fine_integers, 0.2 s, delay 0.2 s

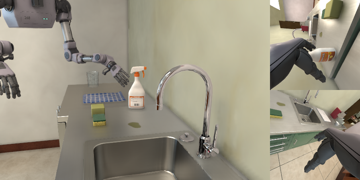R 487 -386 210, 0 0 -100, 100 0 0, 96, tips 15 -12 123, 26 105 124, 5 106 125, -16 106 122, -40 102 103. L 586 282 148, 61 38 -69, -60 79 -9, 96, tips 15 12 123, 26 -105 124, 5 -106 125, -16 -106 122, -40 -102 103. Base. Camera 1480 -772 458, -59 77 -25, 79 61 0
48651,-38579,20962,22206,22208,-18,9600,1500,-1204,12306,2592,10542,12444,500,10633,12532,-1610,10618,12174,-3972,10202,10318,58564,28182,14755,-7899,22128,2181,9600,1503,1198,12309,2592,-10542,12444,500,-10619,12530,-1612,-10633,12168,-3972,-10203,10318,0,0,0

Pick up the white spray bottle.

48653,-38593,20971,22210,22217,-8,9600,1499,-1201,12307,2591,10539,12445,500,10631,12533,-1610,10615,12175,-3972,10200,10320,61587,23587,14730,-5674,21178,2810,9600,1501,1195,12310,2592,-10540,12445,500,-10616,12531,-1612,-10633,12168,-3972,-10201,10319,26,-7,2
